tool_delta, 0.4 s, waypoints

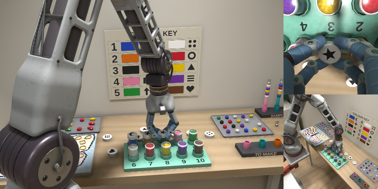R 57 479 785, 7 100 -2, -99 7 -8, 10, tips 20 -13 145, 18 12 144, -18 8 143, -18 -11 145. Camera 537, -1 39 92, 100 3 0

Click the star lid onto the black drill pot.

R501499499500501500491t500501499i500497500m500498499r500503499
